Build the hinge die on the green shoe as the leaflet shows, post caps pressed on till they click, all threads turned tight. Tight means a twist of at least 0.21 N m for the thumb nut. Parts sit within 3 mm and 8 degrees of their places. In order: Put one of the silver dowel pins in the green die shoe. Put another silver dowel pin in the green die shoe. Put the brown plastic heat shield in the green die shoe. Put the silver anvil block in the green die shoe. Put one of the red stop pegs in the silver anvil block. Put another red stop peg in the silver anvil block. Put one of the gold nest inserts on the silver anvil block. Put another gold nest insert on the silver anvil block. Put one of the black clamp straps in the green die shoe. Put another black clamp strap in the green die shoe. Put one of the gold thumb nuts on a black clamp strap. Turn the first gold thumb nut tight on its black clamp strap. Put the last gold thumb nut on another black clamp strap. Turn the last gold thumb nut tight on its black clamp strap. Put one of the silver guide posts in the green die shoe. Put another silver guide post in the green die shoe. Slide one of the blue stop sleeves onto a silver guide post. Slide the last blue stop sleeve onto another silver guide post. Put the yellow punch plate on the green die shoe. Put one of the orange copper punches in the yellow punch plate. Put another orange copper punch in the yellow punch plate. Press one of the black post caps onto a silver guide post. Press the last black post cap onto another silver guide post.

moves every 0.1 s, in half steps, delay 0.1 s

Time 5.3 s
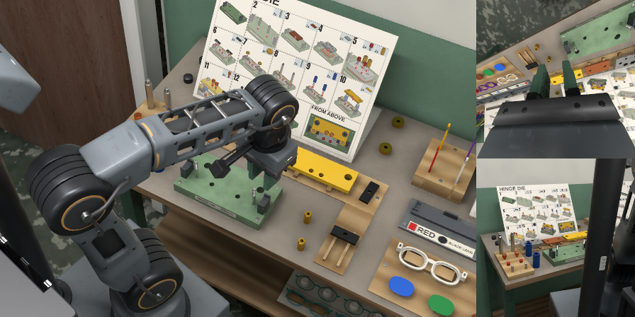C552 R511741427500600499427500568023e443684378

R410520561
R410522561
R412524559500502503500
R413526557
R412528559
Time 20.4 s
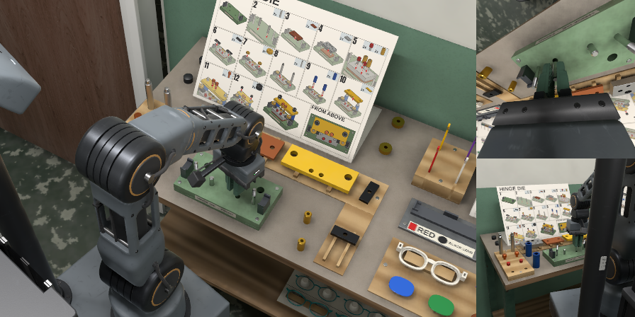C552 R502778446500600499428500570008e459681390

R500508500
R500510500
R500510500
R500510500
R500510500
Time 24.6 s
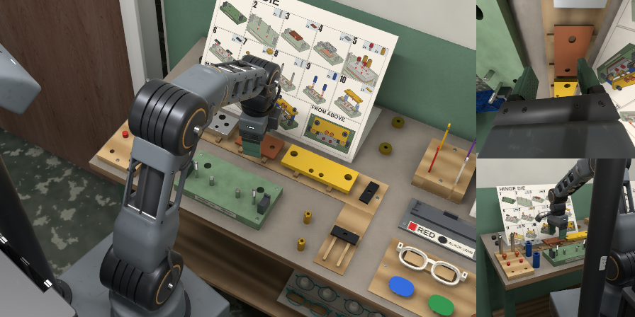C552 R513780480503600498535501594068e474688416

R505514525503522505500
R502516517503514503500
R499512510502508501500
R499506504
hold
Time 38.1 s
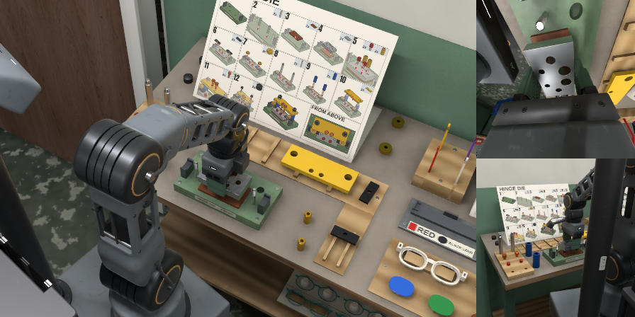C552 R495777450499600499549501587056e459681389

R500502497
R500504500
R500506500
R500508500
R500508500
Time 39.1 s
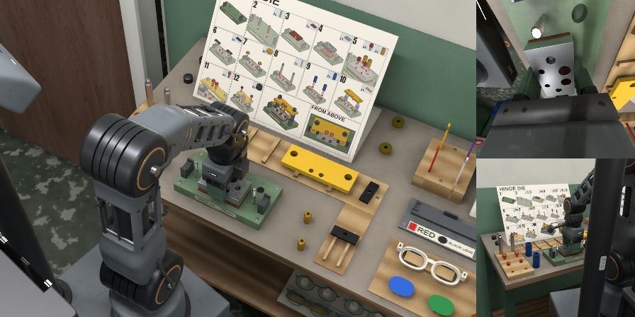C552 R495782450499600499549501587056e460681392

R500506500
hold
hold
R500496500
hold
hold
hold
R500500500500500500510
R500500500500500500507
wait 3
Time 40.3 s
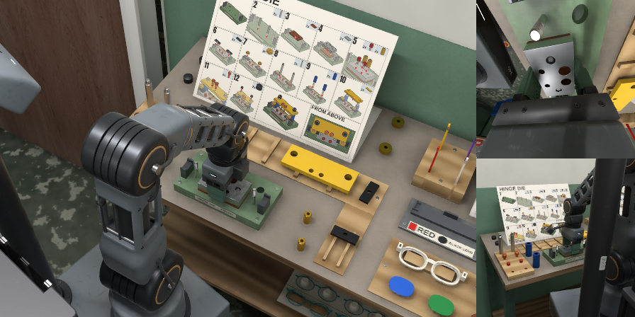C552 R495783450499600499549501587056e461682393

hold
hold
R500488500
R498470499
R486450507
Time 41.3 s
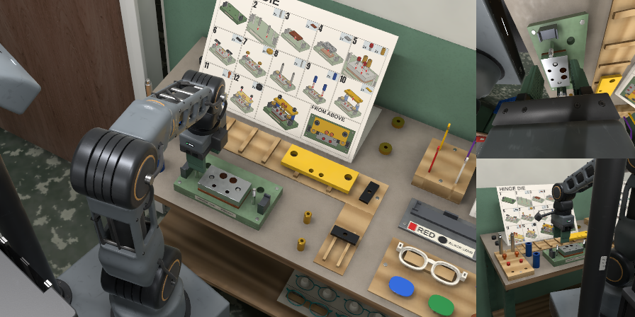C552 R482767459500600499549501587043e458681386

R411496563
R412508565
R413522563
R416536560
R431546549
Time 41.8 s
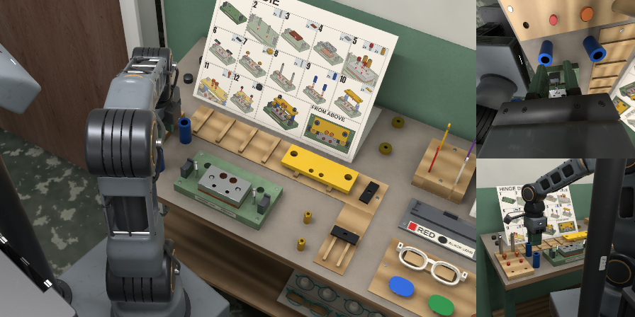C552 R459769476500600499549501587027e459682398

R452550536
R472546521
R487538510
R496522502
hold
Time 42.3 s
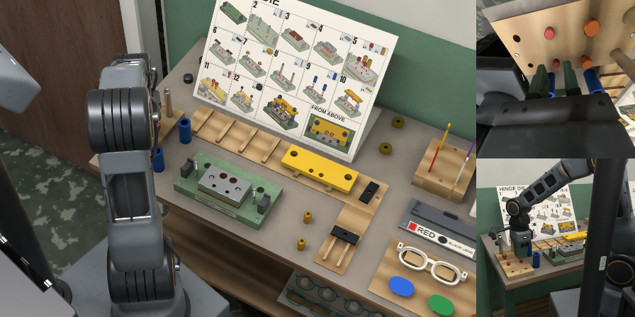C552 R449780483500600499549501587027e456685411

hold
hold
R503512500
R504524501
R504526501
R501520498
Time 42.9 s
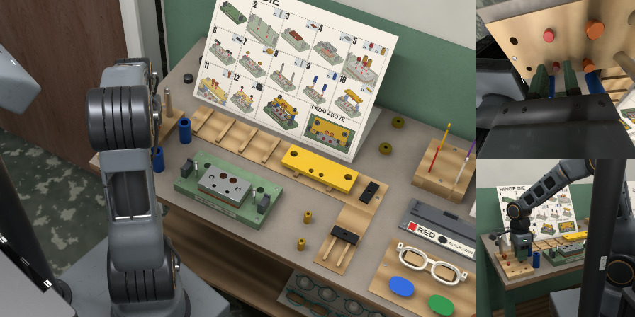C552 R449783483500600499549501587027e456685413

R500514500
R500510500
hold
hold
R500500500500500500473
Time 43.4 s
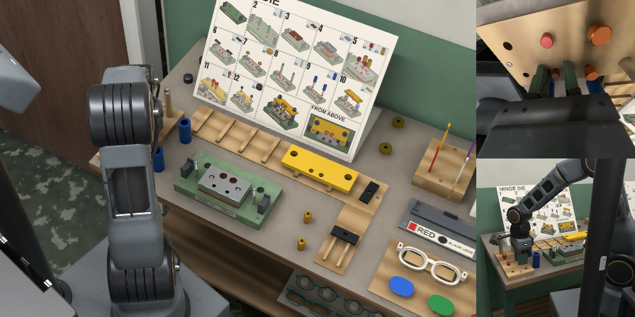C552 R450787483500600499549501587027e456686415

hold
hold
hold
hold
hold
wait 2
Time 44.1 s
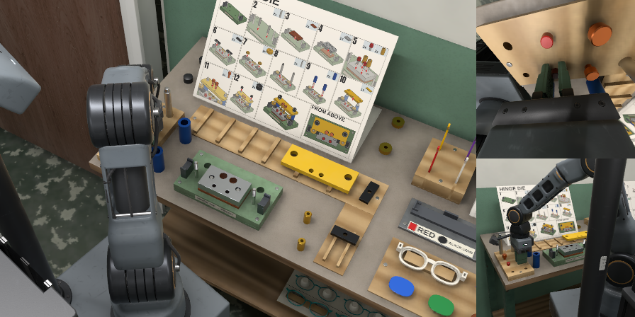C552 R450787483500600499549501587012e456686415

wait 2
R500480500
R501458498
R509438492
R520428483
R538428467
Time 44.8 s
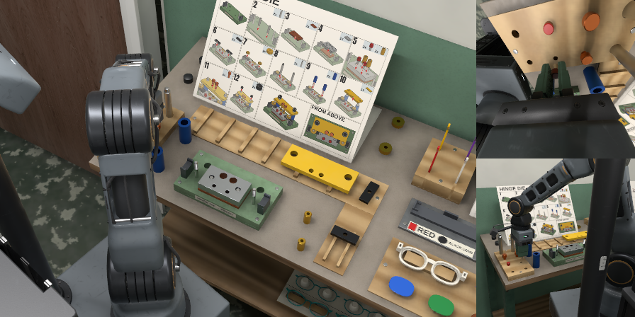C552 R451777482500600500549501587012e457684410

R557436451
R570450441
R575466435
R578482432
R582494430
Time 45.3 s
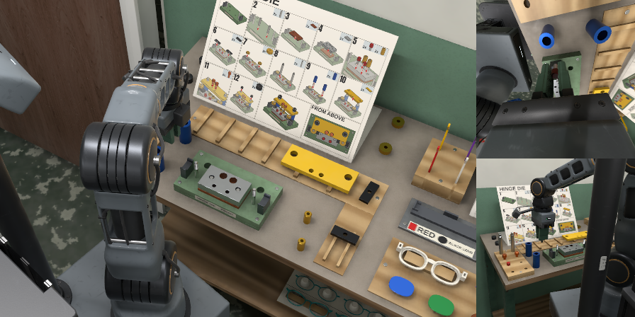C552 R468763467499600500549501587012e459681391

R582508430
R578522432
R561536446
R542544462
R525542479
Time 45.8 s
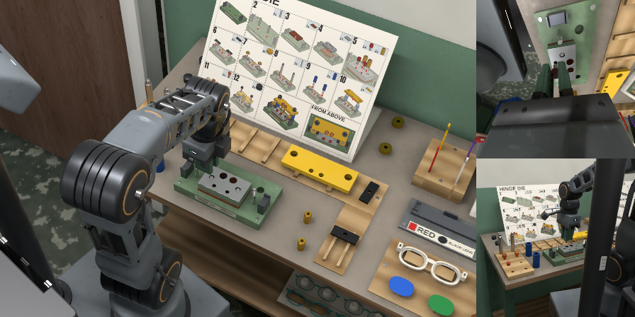C552 R487768451499600500549501587012e455682381

R511532491
R503518497
hold
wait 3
R503502500
R503504500
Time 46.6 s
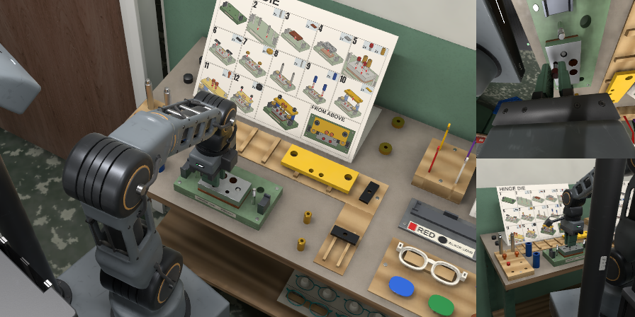C552 R489773449499600499549501587012e456682383

R501508498
R500510500
R500510500
R500510500
R500512500
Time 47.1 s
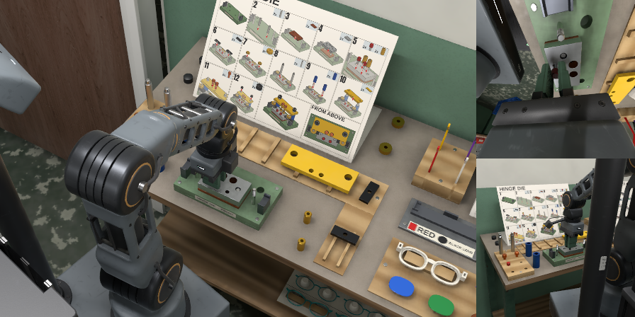C552 R489775449499600499549501587012e456682384

R500512500
R500510500
R500510500
R500510500
R500506500
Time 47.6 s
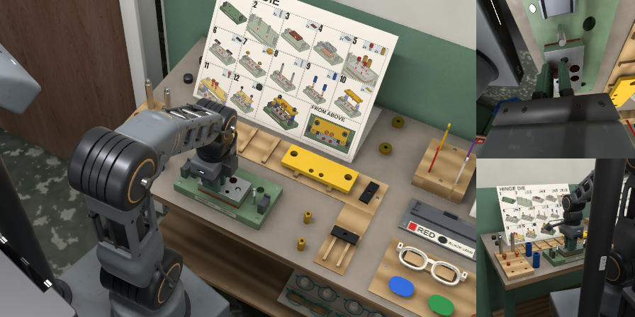C552 R489778449499600499549501587012e457682386

hold
R500502500
hold
hold
R500502500500500500510
R500502500500500500509
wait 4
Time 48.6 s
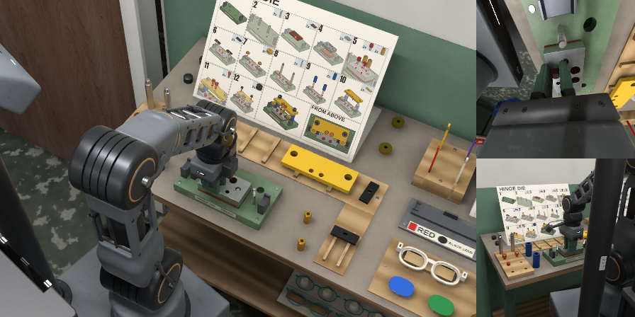C552 R489779449499600499549501587020e457681387

R500492500
R500474500
R489458509
R472452524
R451458540500500500506
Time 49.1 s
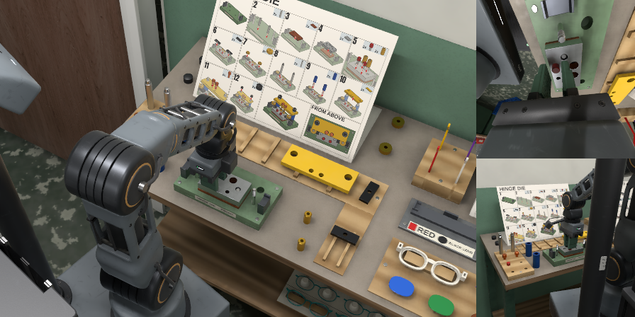C552 R489774449499600499549501587021e456682384

R434470551
R426482558
R423492561
R422498562
R422504562
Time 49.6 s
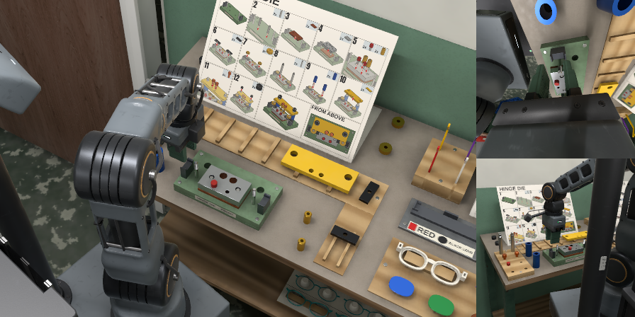C552 R471767463500600499549501587027e458681387

R422508562
R422514562
R423522561
R426530561
R435536553
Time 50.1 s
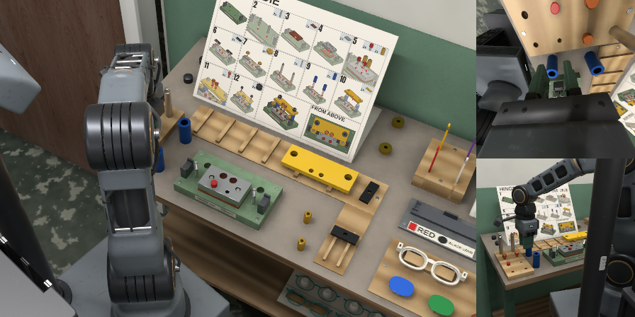C552 R450769479500600499549501587027e457683404

R450540541
R467540527
R483534514
R493522505
R499510502
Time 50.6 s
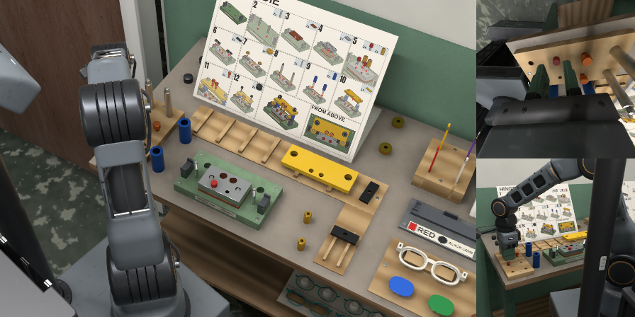C552 R438779489500600499549501587027e453687417

hold
hold
hold
R503512500
R506524499
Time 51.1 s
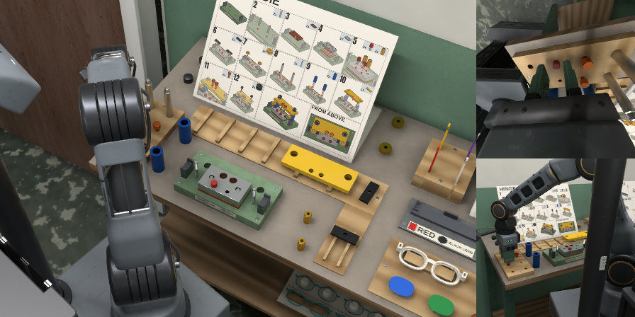C552 R438780489500600500549500587027e453687418

R503526500
R501522498
R500516500
R500510500
hold
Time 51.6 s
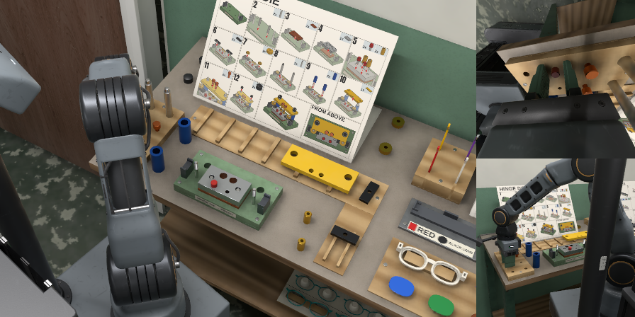C552 R438787489500600499549501587027e452688421

R500500500
R500498500500500500473
hold
R500500500
hold
hold
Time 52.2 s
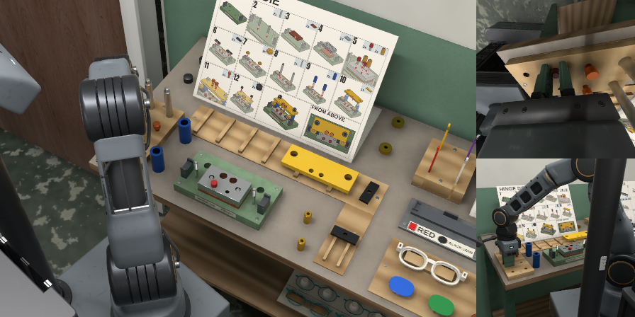C552 R438787489500600499549501587013e452688421

hold
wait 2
R500482500
R503462500
R512444492
R523436482
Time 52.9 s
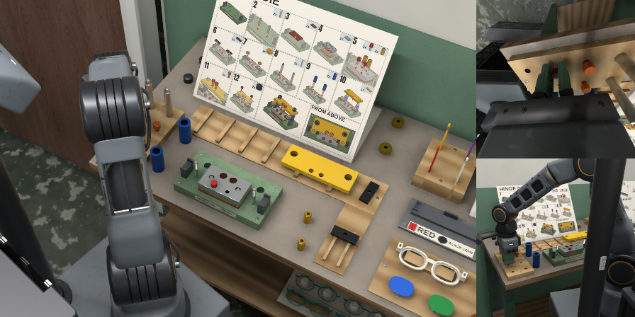C552 R439783489500600500549500587012e453687419

R541438467
R560446454
R572458445
R574468442
R576476441
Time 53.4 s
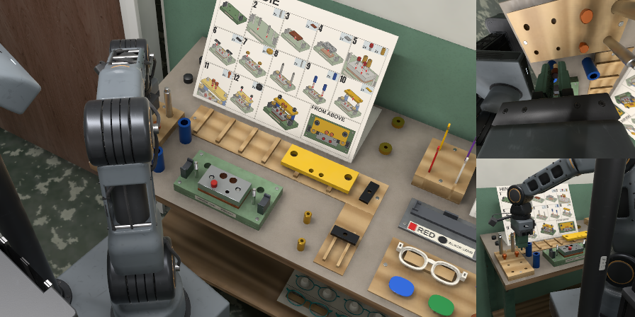C552 R451767479499600500549500587012e458683402

R580482439
R580490439
R580496439
R580500439
R581506437
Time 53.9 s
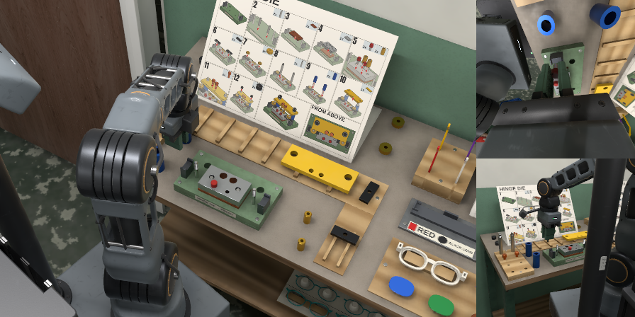C552 R472763463499600500549501587012e458681386

R580514439
R577522442
R564530452
R546534463
R528534479
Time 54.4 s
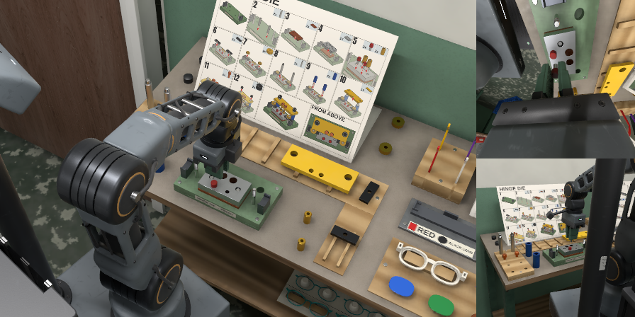C552 R492767448499600500549501587012e454682381

R513528490
R505516497
hold
hold
hold
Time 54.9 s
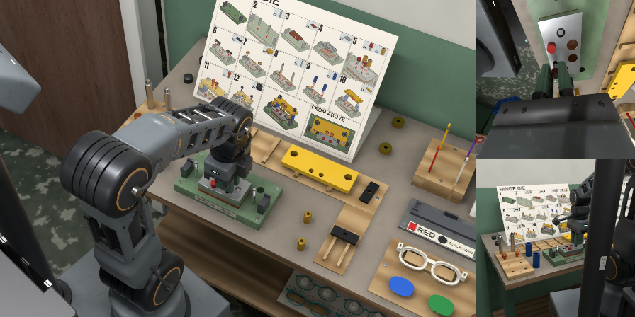C552 R496773445499600499549501587012e455682384

R500502500
R500504500
R500506500
R500508500
R500510500
R500510500
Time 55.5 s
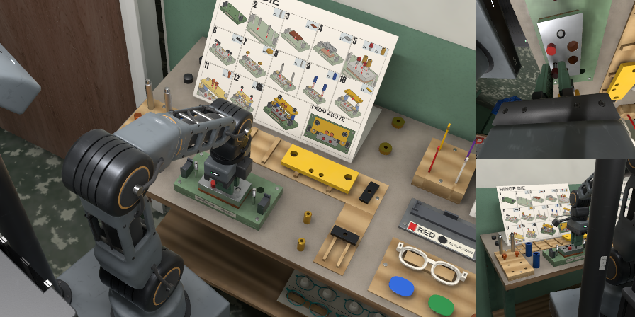C552 R496775445499600499549501587012e456682384

R500510500
R500512500
R500510500
R500510500
R500510500
